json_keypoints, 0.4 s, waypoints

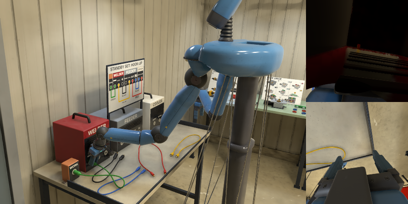R 390 -492 981, 0 0 -100, 0 -100 0, 94. L 589 467 900, 36 4 -93, 11 -99 0, 20. Base. Camera -526 1404 1713, 57 -77 -29, -80 -60 3
{"right": {"points": [390.2, -491.4, 1100.6, 390.2, -434.7, 980.4, 390.5, -548.7, 980.7]}, "left": {"points": [546.1, 461.6, 1012.1, 591.6, 446.5, 900.2, 587.0, 486.7, 900.3]}, "base": [0.0, 0.0, 0.000]}

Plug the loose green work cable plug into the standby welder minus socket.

{"right": {"points": [384.1, -440.0, 1100.2, 386.1, -406.0, 979.3, 398.8, -478.8, 981.7]}, "left": {"points": [545.2, 461.4, 1012.7, 591.4, 440.8, 900.9, 585.6, 491.9, 900.9]}}
